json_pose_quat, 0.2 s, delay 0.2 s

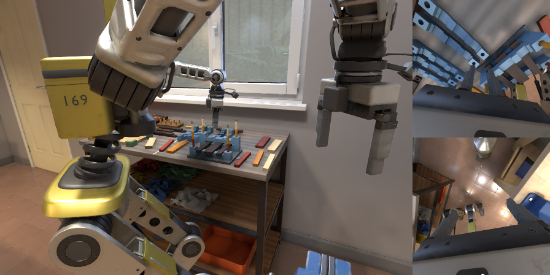R 398 -284 231, 0 0 -100, 0 -100 0, 110. L 335 396 101, -9 1 -100, -17 -99 0, 28. Base. Camera 86 -614 402, 19 93 -33, 98 -21 -4
{"right": {"position": [0.398, -0.284, 0.231], "rotation": [0.000, -1.000, 0.000, 0.000], "gripper": 0.110}, "left": {"position": [0.335, 0.396, 0.101], "rotation": [0.001, -0.995, 0.086, 0.045], "gripper": 0.028}, "base": [0.000, 0.000, 0.000]}

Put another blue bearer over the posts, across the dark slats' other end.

{"left": {"position": [0.329, 0.436, 0.094], "rotation": [-0.004, -0.996, -0.063, 0.070]}}
